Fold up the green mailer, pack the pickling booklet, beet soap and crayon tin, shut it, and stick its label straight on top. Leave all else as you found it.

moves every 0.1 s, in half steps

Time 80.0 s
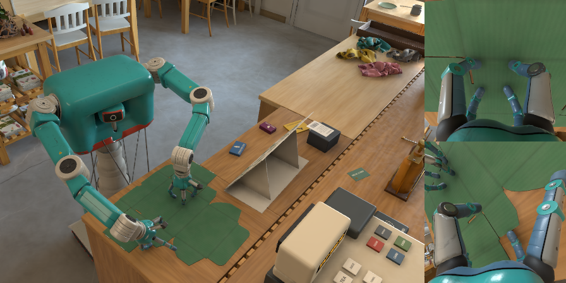C539 R463786464539578549452563439065t500462618i596500609m500540619r405500609e391734487 L483792517501600500513500401062t500538623i539500623m500462623r468500622e501718584

R508490509509498492500m500487498 Lr492500501
R510482510511500493500 Li493500500r491500501
R510476513 Li493500500r491500501
R514470518505498496500m500486498 Li493500500r491500501
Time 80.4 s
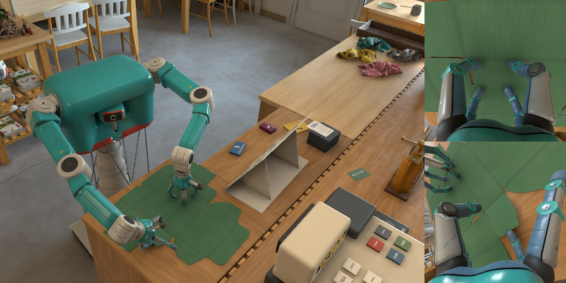C539 R464783464541575552454567441064t500462618i596500609m500540619r405500609e392733488 L483792517501600500513500401063t500538623i538500623m500461623r465500622e501718584

R516464522m500486498 Lr492500502
R521460529 Lr492500502
R524464534502498501500m500486498 Lm500496502
R529474538499498502500m500488499 Lr492500502
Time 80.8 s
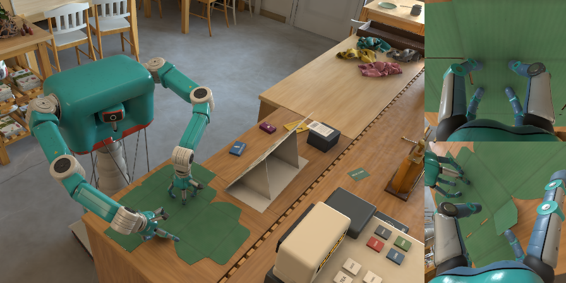C539 R466775467541575552454566441055t500462618i596500609m500531616r405500609e388731485 L484792517500600500513500401064t500538623i536500623m500461623r463500623e501718584

R531482539499500502500m500495501 Li496500500
R529490538498500503500m500503503 Lm500497502r492500502
R532496540496500505500m500508504
R535504543494500505500m500512505 Li497500500
